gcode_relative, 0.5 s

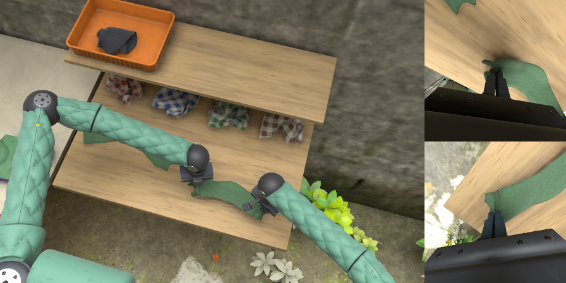R 602 -338 69, 1 1 -100, 51 86 1, 3. L 627 -81 69, 0 0 -100, 40 -92 -1, 4. Base. Camera -19 -317 1705, 45 12 -89, 28 -96 1

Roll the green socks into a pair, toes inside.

T1 G91 G1 X21.1 Y65.6 Z26.5 A0.0 B0.0 C0.0 S0.9
T2 G91 G1 X20.2 Y63.0 Z26.7 A0.0 B0.0 C0.0 S5.6
